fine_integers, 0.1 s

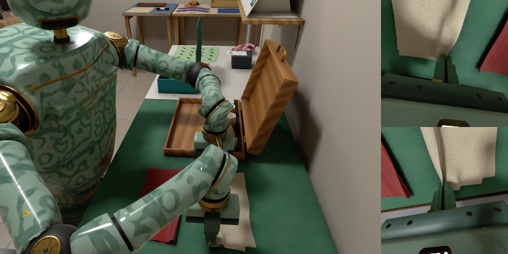R 563 -189 808, 0 -1 -100, 98 21 0, 2. L 521 30 808, 0 -1 -100, -98 -20 0, 2. Base. Camera 624 -548 1360, -23 79 -56, 96 28 -1
56308,-18856,80801,19738,24312,-130,236,52088,2973,80848,24266,-19828,97,236,0,0,0

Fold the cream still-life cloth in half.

55259,-18983,80399,19750,24358,-180,190,51051,2858,80566,24243,-19801,38,120,-5,-1,0
